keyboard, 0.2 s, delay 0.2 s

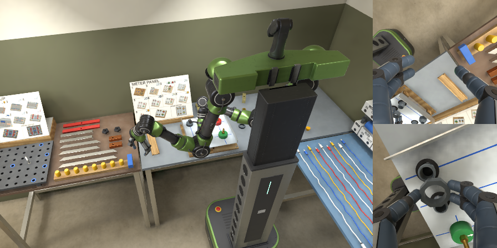R 67 1304 1296, -7 100 2, 4 -2 100, 40, tips 0 -29 145, 12 28 146, -12 29 146. L -274 1162 1048, 0 100 0, -87 0 49, 64, tips 0 41 145, 12 -40 146, -12 -40 146. Base. Camera 1423, -1 68 73, 100 2 0

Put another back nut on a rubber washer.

R> x15
